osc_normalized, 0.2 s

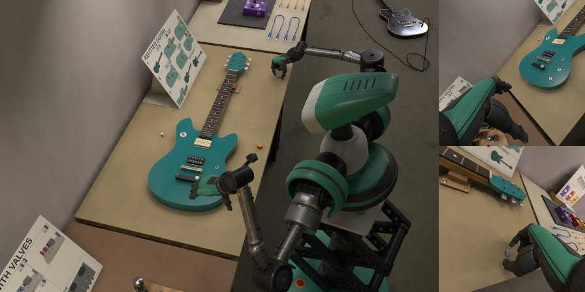R 592 -522 18, -1 -2 -100, 97 -24 -1, 17, tips 15 24 124, 16 70 126, 6 43 74, -10 40 66, -21 39 60. L 337 415 258, 0 0 -100, -100 0 0, 96, tips 15 12 123, 21 -106 124, 4 -106 125, -13 -107 122, -28 -104 102. Base. Camera -159 1073 1400, 39 -55 -74, -83 -55 -3

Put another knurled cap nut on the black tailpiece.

[0.000, -0.002, -0.030, 0.000, 0.000, 0.000, 0.64, 0.000, 0.000, 0.000, 0.000, 0.000, 0.000, 0.000, 0.000, 0.000, 0.000, 0.000, 0.000, 0.000, 0.000, 0.000, 0.000, 0.000, 0.000, 0.000, 0.000, 0.000, -1.00, 0.000, 0.000, 0.000, 0.000, 0.000, 0.000, 0.000, 0.000, 0.000, 0.000, 0.000, 0.000, 0.000, 0.000, 0.000, 0.000, 0.000, 0.000]
